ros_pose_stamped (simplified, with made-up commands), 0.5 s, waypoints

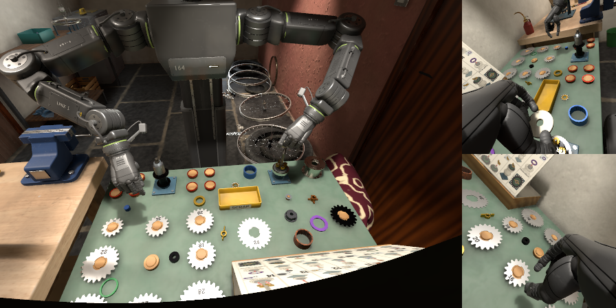R 470 -183 932, -3 12 -99, 97 26 1, 10, tips 13 23 105, 13 55 105, 5 37 62, -9 34 55, -18 33 50. L 364 261 964, -26 -23 -94, -66 75 0, 20, tips 14 -16 91, 14 -60 92, 5 -37 57, -8 -35 50, -18 -34 45. Base. Camera 886 24 1404, -74 9 -66, 12 99 0
right_pose: {position: {x: 0.4698, y: -0.1835, z: 0.9316}, orientation: {x: -0.608, y: -0.792, z: -0.041, w: 0.048}}
right_gripper: {position: 0.0104}
right_thumb: {thumb_x: 0.0128, thumb_y: 0.0231, thumb_z: 0.1045}
right_index: {index_x: 0.0129, index_y: 0.0555, index_z: 0.1053}
right_middle: {middle_x: 0.0055, middle_y: 0.0366, middle_z: 0.0623}
right_ring: {ring_x: -0.0087, ring_y: 0.0338, ring_z: 0.0554}
right_little: {little_x: -0.0181, little_y: 0.0326, little_z: 0.0499}
left_pose: {position: {x: 0.3637, y: 0.2605, z: 0.9642}, orientation: {x: 0.348, y: -0.921, z: 0.063, w: 0.163}}
left_gripper: {position: 0.0198}
left_thumb: {thumb_x: 0.0142, thumb_y: -0.0162, thumb_z: 0.0911}
left_index: {index_x: 0.0137, index_y: -0.0604, index_z: 0.0920}
left_middle: {middle_x: 0.0055, middle_y: -0.0369, middle_z: 0.0566}
left_ring: {ring_x: -0.0080, ring_y: -0.0347, ring_z: 0.0503}
left_little: {little_x: -0.0177, little_y: -0.0344, little_z: 0.0452}
base: {forward: 0.0000, left: 0.0000, turn_left: 0.000}

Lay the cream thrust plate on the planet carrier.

right_pose: {position: {x: 0.4700, y: -0.1835, z: 0.9315}, orientation: {x: -0.608, y: -0.792, z: -0.040, w: 0.048}}
right_gripper: {position: 0.0106}
right_thumb: {thumb_x: 0.0130, thumb_y: 0.0230, thumb_z: 0.1045}
right_index: {index_x: 0.0129, index_y: 0.0559, index_z: 0.1053}
right_middle: {middle_x: 0.0054, middle_y: 0.0368, middle_z: 0.0618}
right_ring: {ring_x: -0.0088, ring_y: 0.0338, ring_z: 0.0549}
right_little: {little_x: -0.0174, little_y: 0.0326, little_z: 0.0493}
left_pose: {position: {x: 0.3651, y: 0.2670, z: 0.9582}, orientation: {x: 0.375, y: -0.911, z: 0.064, w: 0.162}}
left_gripper: {position: 0.0159}
left_thumb: {thumb_x: 0.0140, thumb_y: -0.0186, thumb_z: 0.0897}
left_index: {index_x: 0.0142, index_y: -0.0562, index_z: 0.0908}
left_middle: {middle_x: 0.0055, middle_y: -0.0369, middle_z: 0.0563}
left_ring: {ring_x: -0.0081, ring_y: -0.0348, ring_z: 0.0500}
left_little: {little_x: -0.0174, little_y: -0.0345, little_z: 0.0453}
base: {forward: -0.0001, left: 0.0002, turn_left: 0.000}
